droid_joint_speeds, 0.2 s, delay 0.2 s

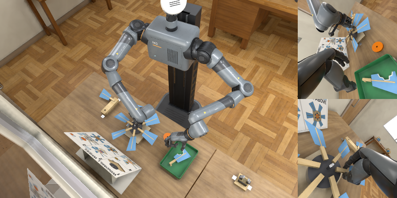R joints 83 22 -102 75 -96 99 -21, 451 -58 83, -10 -5 -99, -1 -100 5, 0, tips 16 34 123, 24 55 125, 6 45 64, -14 43 57. L joints 3 62 -10 119 81 -57 -62, 529 275 166, 40 4 -92, -16 99 -3, 63, tips 17 -8 124, 27 -86 125, 6 -87 124, -13 -40 67. Torso joints 679. Base. Camera 948 499 1397, -42 -36 -83, -52 85 -10

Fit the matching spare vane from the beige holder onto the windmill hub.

[0.00, 0.00, 0.00, -0.01, 0.00, 0.00, 0.00, 1.00, 0.000, 0.000, 0.000, 0.000, 0.000, 0.000, 0.000, 0.000, 0.000, 0.000, 0.000, 0.000, 0.00, 0.00, 0.00, 0.00, 0.00, 0.00, 0.00, 0.35, 0.000, 0.000, 0.000, 0.000, 0.000, 0.000, 0.000, 0.000, 0.000, 0.000, 0.000, 0.000, 0.000, 0.000, 0.000, 0.00]
